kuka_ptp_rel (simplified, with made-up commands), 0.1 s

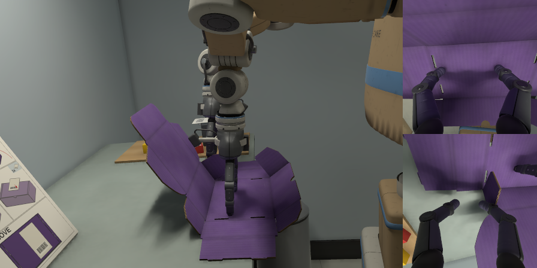R joints 99 7 -112 70 -59 15 57, 483 -77 56, 7 23 -97, -18 96 21, 37, tips 0 -28 146, 0 25 146. L joints 100 2 -116 90 -66 3 -81, 391 89 18, 7 2 -100, 18 -98 -1, 97, tips 0 57 146, 0 -57 147. Torso joints 443. Base. Camera 175 809 344, 34 -91 -24, -94 -32 -11

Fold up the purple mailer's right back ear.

R: PTP_REL {A1 -0.51, A2 -2.23, A3 0.11, A4 -1.89, A5 -0.07, A6 0.05, A7 0.48}
R: GRIP(45.5)
R: SET_index({index_x 0.0, index_y 1.3, index_z 0.2})
L: PTP_REL {A1 -0.01, A2 -0.05, A3 0.00, A4 -0.05, A5 -0.01, A6 0.02, A7 0.00}
L: GRIP(81.5)
L: SET_thumb({thumb_x 0.0, thumb_y -4.7, thumb_z 0.6})
L: SET_index({index_x 0.0, index_y 7.3, index_z -0.1})
